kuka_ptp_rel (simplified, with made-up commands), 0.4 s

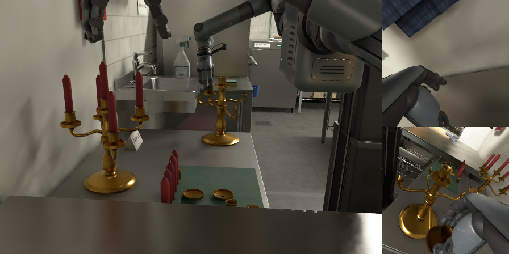R joints 70 112 -94 103 145 -72 -93, 361 -455 1003, -15 2 -99, 12 99 0, 34, tips 17 21 124, 26 72 124, 6 72 125, -13 40 63. L joints -6 85 36 120 68 -99 54, 461 489 1261, 0 0 -100, -82 -58 0, 96, tips 17 13 122, 29 -106 123, 6 -107 125, -18 -107 121. Torso joints 725. Base. Camera 321 1035 1280, 8 -95 -30, -100 -8 1

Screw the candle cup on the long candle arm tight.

R: PTP_REL {A1 -0.09, A2 -9.48, A3 4.26, A4 0.16, A5 -14.23, A6 -18.13, A7 -23.95}
R: GRIP(34.9)
R: SET_ring({ring_x 0.1, ring_y 0.5, ring_z 1.1})
